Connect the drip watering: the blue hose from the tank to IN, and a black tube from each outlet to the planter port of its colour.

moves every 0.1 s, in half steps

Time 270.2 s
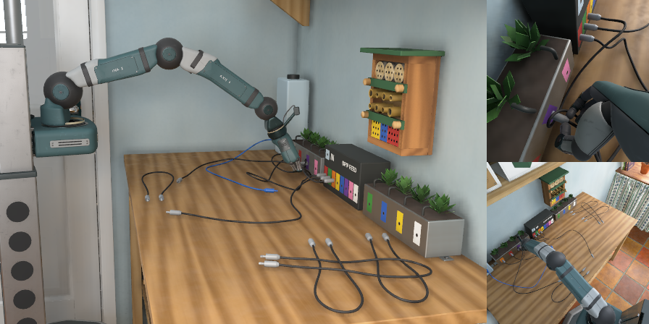C513 R550613731542563565518564425002t517535607i518560608m507544574e443521708

hold
Rt500501500
R501500502t500502500
hold
Rt500503500
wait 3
R502498499t501503497i501494497
R503496500t502513491i503484491m500500498
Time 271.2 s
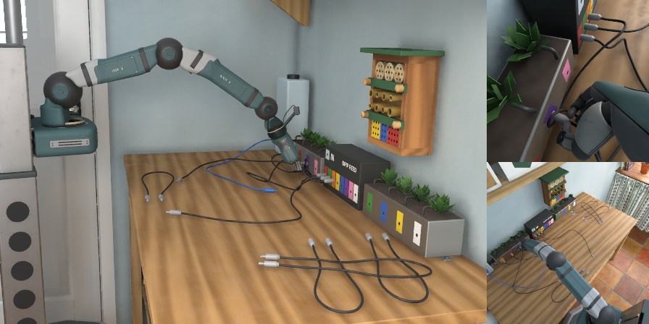C513 R551613731542563565518564425000t517539607i518561608m507544574e443521708

R506494501t504522483i506476483m500500497
R507494503t504524481i505475481
R511492505m500500497
R513492508i506474481m500500497
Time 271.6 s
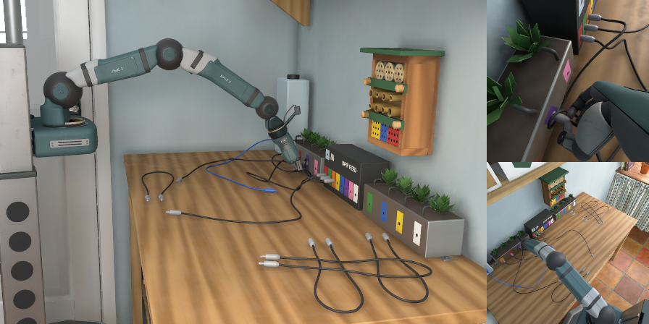C513 R551613731542564565517564425000t516539606i518560608m507544571e443521708

R516490508t505524481m500500497
R517490510m500500497
hold
Rm500500497
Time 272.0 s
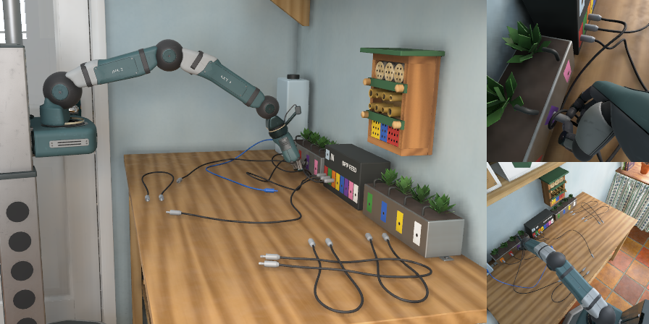C513 R551613731542564565517565425000t516539606i518561608m507544567e443522708

hold
Rm500500497
hold
R510492507
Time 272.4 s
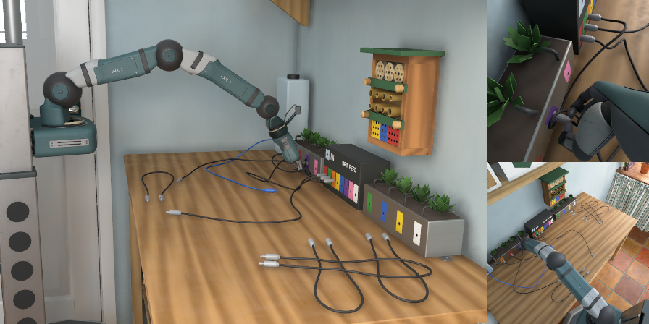C513 R551613731542564565517565425000t515540606i518561608m507544564e443522708

R503494505m500501499
R498496504
R495496503
R495496503
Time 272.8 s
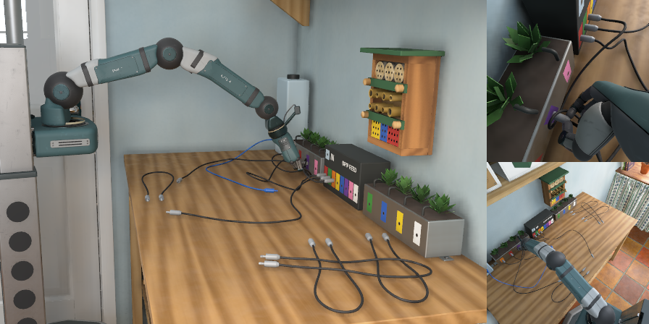C513 R551613731543563565518564426000t516539606i518561609m507545563e443521708

hold
Rt506524480i507473479
hold
Rt505524481i506473480
Rt503516490i504482488m500500502
Rt500495500i500501498m500499506
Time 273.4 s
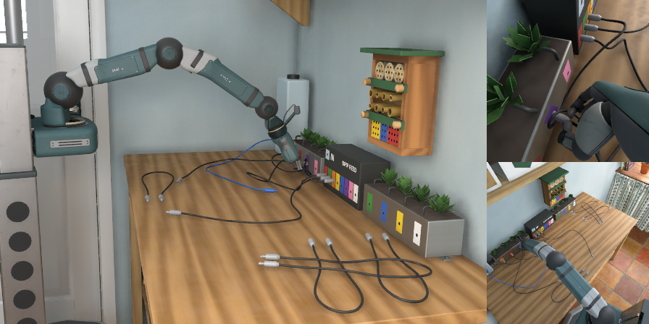C513 R551613731542563565518564425000t517540607i518561609m507545563e443521708

Rt499478502i498517500m500497509
Rt498473502i497520500m499499508
Ri497521500m499500506
Rt500490500i499509500
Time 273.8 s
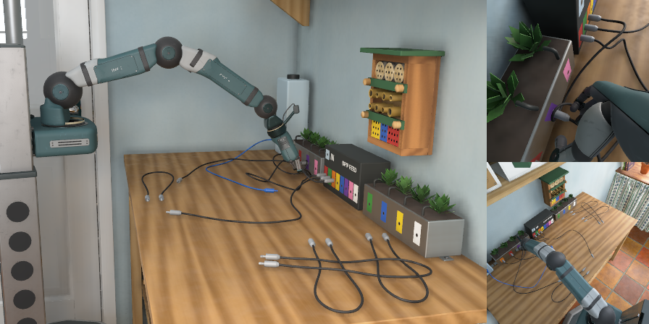C513 R550612732542563565518564426032t515515609i515581608m506543573e443520708

hold
hold
R499500498t500501500
Ri500500501
Ri500499501
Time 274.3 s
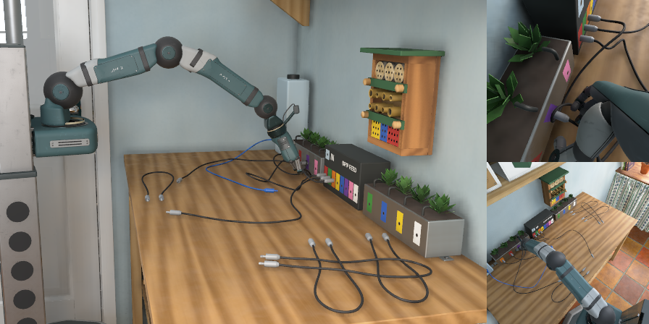C513 R550612731542563565518564425033t516515609i515581609m506543574e443520708

R498498497
R491488487500502500500
R478474476
R463464475500502500500
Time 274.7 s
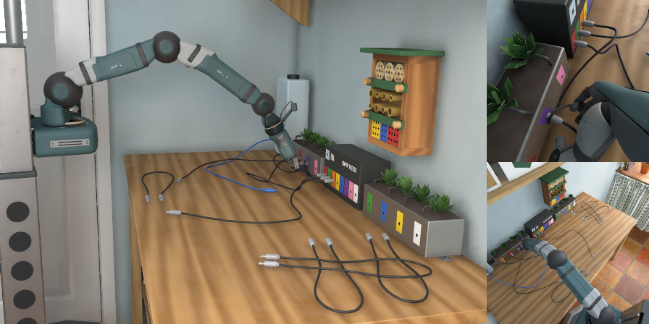C513 R547609728543563564517564425032t516515609i516580609m506543574e441516707

R449462480500502500500
R442464485
R441466486i500499500
R449470487
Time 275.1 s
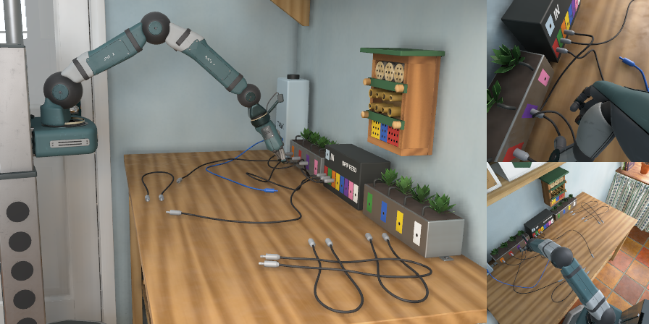C513 R537602725544563564517564425032t516515609i515580610m506543574e434502705

R460476492
R478486496
hold
hold
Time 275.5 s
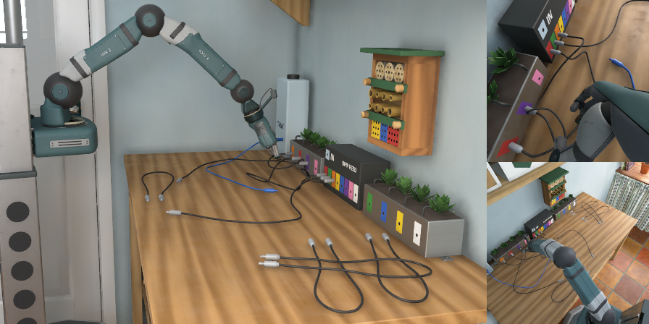C513 R531599724544563564517564425032t516515609i515579610m506543574e430496704

hold
R486500481497498500500t501504498i501495498
R470502458493494497500t502511498i502489498
R455504437491492494500t501511498
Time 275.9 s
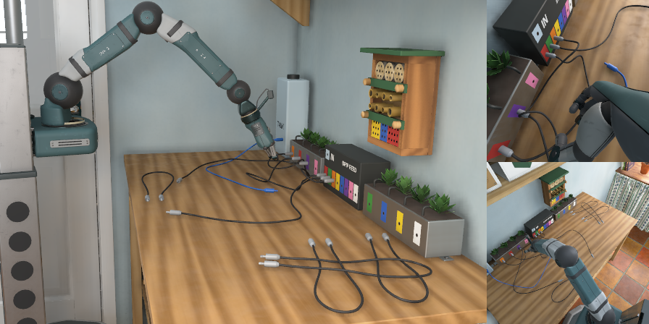C513 R527599718543565563520561424022t517521607i517572608m506543574e428494702

R445506424488490494500t501511499i501494499
R441506417487488495500i500495500
R438506414485488496500t499497500i500497499
R437506412485490496500t500503497i502488495m500500498
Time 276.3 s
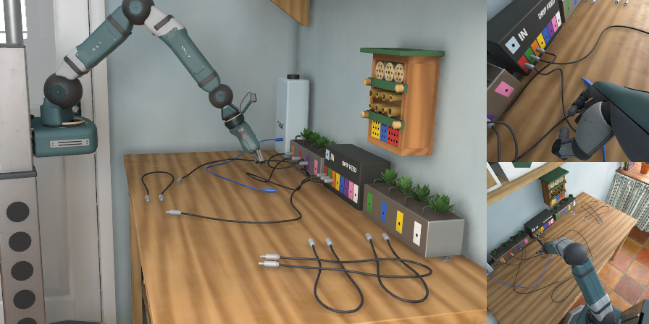C513 R515601701541569559528552420013t517527606i517566607m506543574e422488695

R439506411485492496500t500499500i500498500m500500501
R439506411483492497500t501502500m500500501
R439506411483492497500t501502500i500499501m500500501
R436506411482492498500t501511496i502489495m500500497
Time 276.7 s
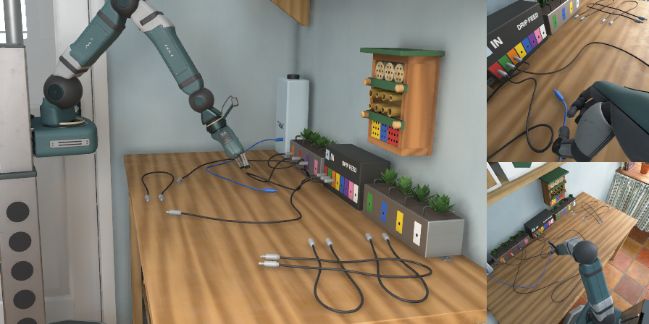C513 R502602683540575553534542416009t518529606i518563607m506543574e416483688

R436506411482494498500t500501500i500501500m500501500
R437506409483496500500i499504502
R439506411483496500500m500500502
R437508412481496501500m500500501
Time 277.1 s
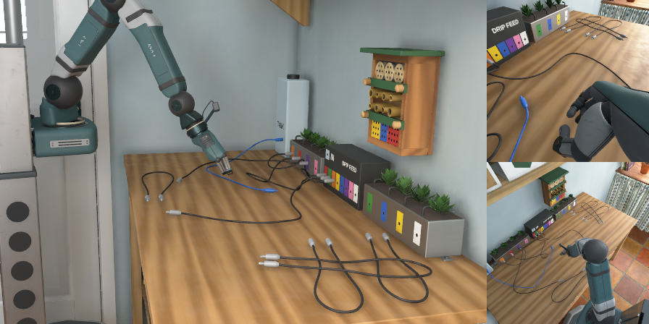C513 R489604665538581545538530412009t518530606i518564608m506544574e411480681

R436506411481498501500t500499501
R437506409482498503500
R437506409481498504500
R436508411481498504500
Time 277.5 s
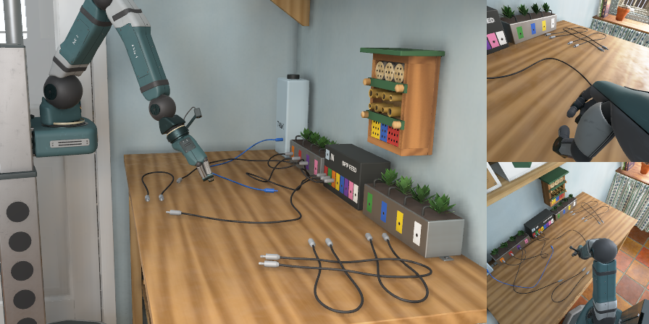C513 R476605646536587534539519410009t518530607i518564608m506544574e406478674

R436506411481500504500
R436506411482500506500
R437508412483500507500
R441512417483500507500
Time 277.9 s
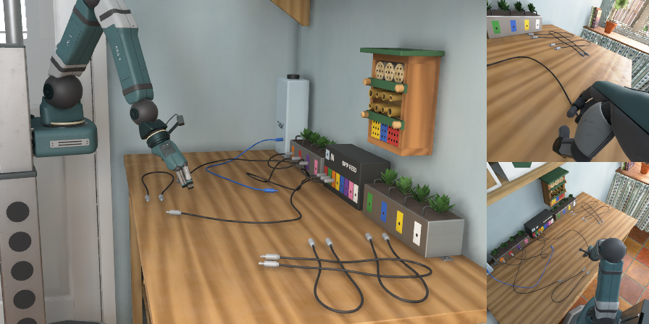C513 R465607631533591524538510408009t518530607i518564608m506544574e402478667

R445516424483500507500
R451524435486498508500
R458530444486498508500
R466530453489498505500
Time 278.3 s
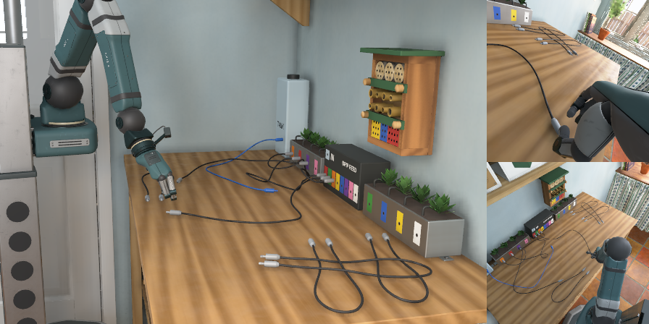C513 R454612616527595513539502408010t518530607i518564608m506544574e400481659

R473526463492498506500
R484516477495498503500
hold
hold
hold
